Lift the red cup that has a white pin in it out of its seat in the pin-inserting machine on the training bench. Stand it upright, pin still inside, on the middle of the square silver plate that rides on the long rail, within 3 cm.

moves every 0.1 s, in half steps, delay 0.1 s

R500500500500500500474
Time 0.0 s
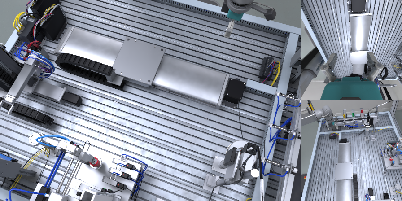C569 R556675382501600500465500406070e554626407

R497500496500502500500
R491500491498506498500
R478500479497516494500
R468500468497524492500
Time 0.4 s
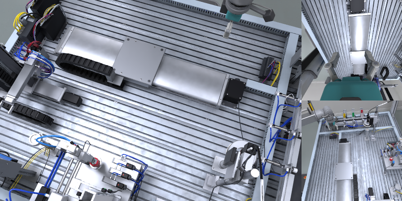C569 R555675381502600499461500408057e553626406

R455498454493532489500
R443498442492542487500
R435496436490548487500
R432496431488550486500
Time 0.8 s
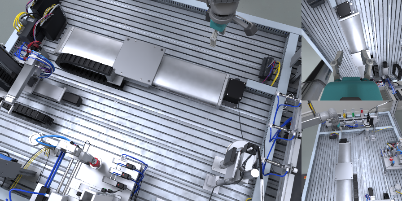C569 R544675370510599492437500422043e541626399

R432494433485550488500
R432492433483548490500
R432492431483548490500
R430490431483550492500
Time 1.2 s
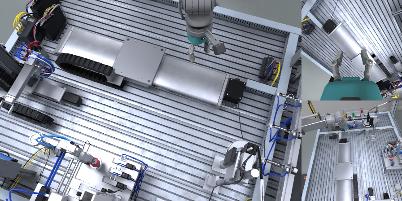C569 R528673354513596477413500451043e526626391

R430490431481550494500
R430488433480550496500
R430486433480550498500
R430486431482550500500
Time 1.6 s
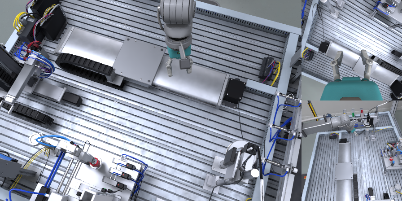C569 R510671337504591458400501492043e512626382

R432484431482550502500
R432484433481550504500
R430482433481550508500
R428482433481550508500
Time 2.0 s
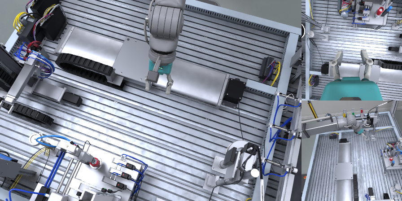C569 R497668324487585450403501526043e508626375

R430480433481550510500
R430480433482550512500
R430478433484550512500
R430478433486550514500
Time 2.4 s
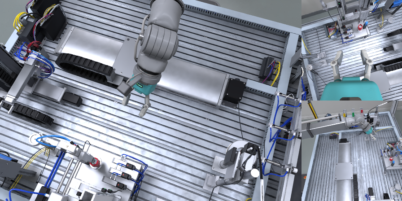C569 R481664309462577449420500560043e504626361

R433476437486548514500
R439478442488544515500
R448480451492538513500
R459482461495530511500
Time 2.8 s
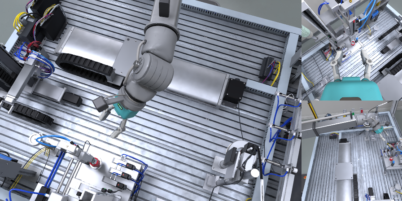C569 R466659296438568459446501584043e500626342

R471486472497522510500
R482490484497514506500
R491494491500508504500
hold
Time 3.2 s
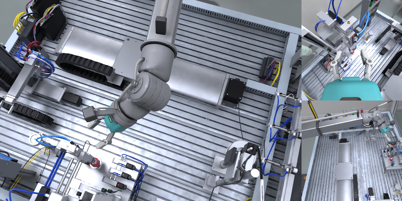C569 R460657290429563468459500591043e498626331

R500500500500500500500
hold
hold
R500502500
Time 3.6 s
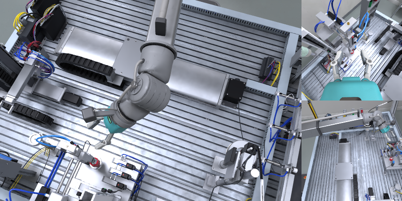C569 R460657290429563468459500591043e498626330

R502508500e500510500
R500518500e500518500
R500528498e500528498
R500538498e500536498
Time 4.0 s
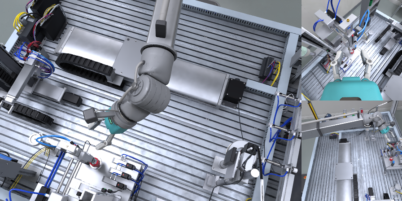C569 R460660290429563468459500591043e498628330

R500546500e500542500
R500552502e496544500
R500556500e496544498
R500552500e498542498
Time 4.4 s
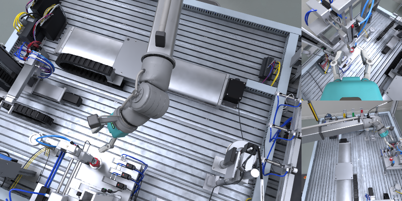C569 R460671290430564469459500591043e498640330

R500550500e500542500
R502550500e500542500
R500552500e500542500
R500552500e498542500
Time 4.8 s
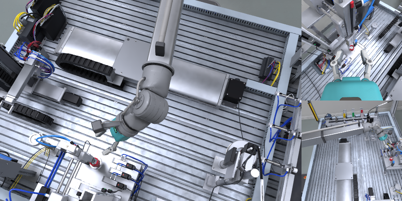C569 R460680290430564469459500591043e498648330

R500550500e500542500
R500550500e500542500
R500550500e500542500
R500550500e500542500
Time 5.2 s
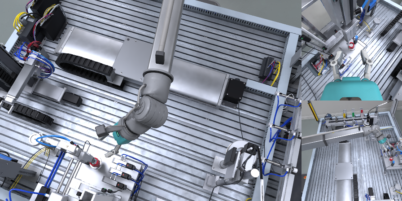C569 R460692290430564469459500591043e498660330

R500548500e500542500
R502550500e500542500
R502552500e500542500
R500552500e498542500
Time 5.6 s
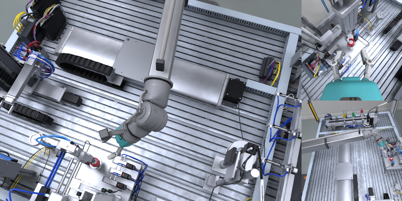C569 R460700290430564469459500591043e498668330

R500550500e498542500
R500548500e500542500
R500548500e500542500
R500548500e500542500
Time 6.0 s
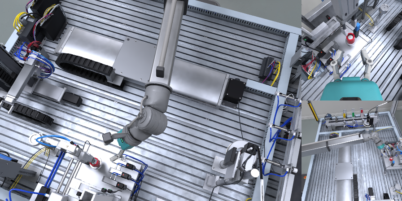C569 R460710290430564469459500591043e498678330

R500542500e502542502
R500534500e504538502
R500522500e502526502
R500510500e500512500
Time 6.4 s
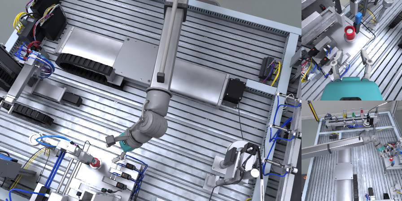C569 R460719290429563468459500591043e498687330

hold
hold
hold
R496500498
R491500495
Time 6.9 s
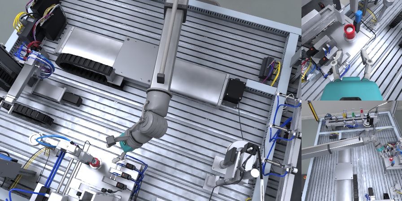C569 R460719290429563468459500591043e498689330

R481500490
R474500485
R470500482
R468500482
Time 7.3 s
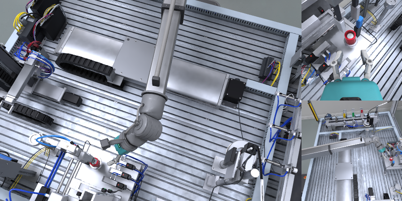C569 R455719287429563468459500591043e495689328

R468500484
R467500486
R473500489
R479500491
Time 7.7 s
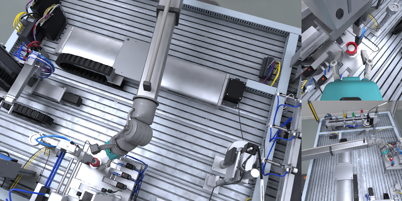C569 R448719284429563468459500591043e488689324

R487500494
R493500495
hold
hold
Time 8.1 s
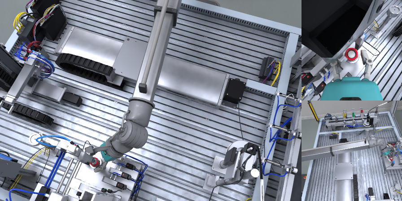C569 R445719282429563468459500591043e485689322

hold
R500500500500500500460
R500500500500500500460
R500500500500500500460
R500500500500500500460
hold
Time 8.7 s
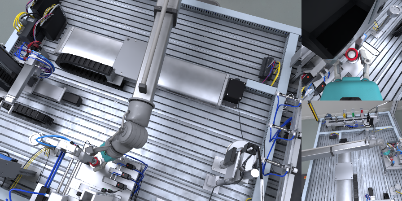C569 R445719282429563468459500591029e485689322

hold
hold
hold
hold
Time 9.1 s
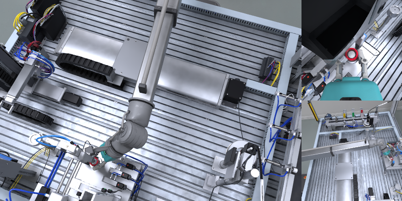C569 R445719282429563468459500591026e485689322

hold
R500496500
R500486500e500488500
R500480500e500482500
R500484500e500486500
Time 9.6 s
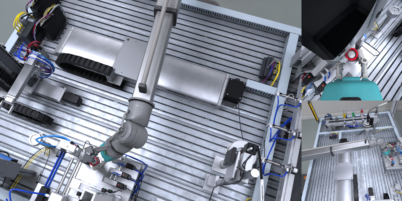C569 R445718282429563468459500591026e485687322

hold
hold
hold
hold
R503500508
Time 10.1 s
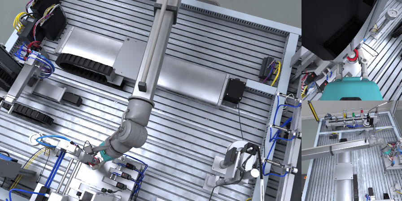C569 R445716282429563468459500591026e485685322

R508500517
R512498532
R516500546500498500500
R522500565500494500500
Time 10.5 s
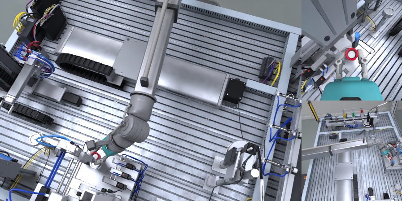C569 R447716288429563468459500591026e486686326

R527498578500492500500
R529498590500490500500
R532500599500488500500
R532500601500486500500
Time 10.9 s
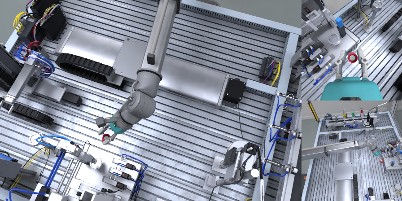C569 R453716306432563463453500588027e491686345

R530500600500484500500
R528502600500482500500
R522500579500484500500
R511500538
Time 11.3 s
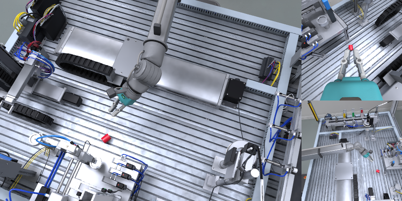C569 R460716328437563455442500581003e496686371

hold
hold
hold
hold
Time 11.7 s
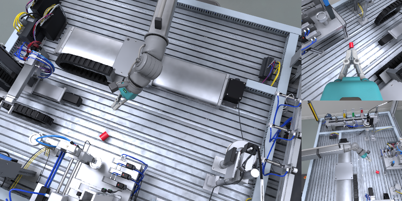C569 R461716330437563453440500580000e497686377

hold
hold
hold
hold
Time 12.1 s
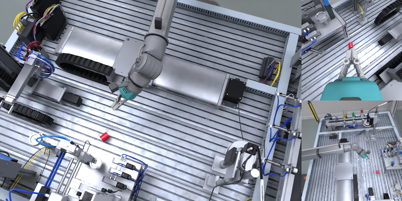C569 R461716330437563454441500580000e497686377

hold
R500506500502500496540
R502512500507498493540
R502524500512498485540
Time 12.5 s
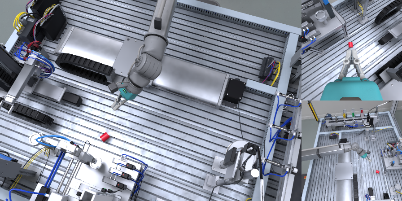C569 R461717330439565454440500580000e496686377

R502532500515498480540
R500532500517498478540
R502528502517498480539
R502520502512498485500
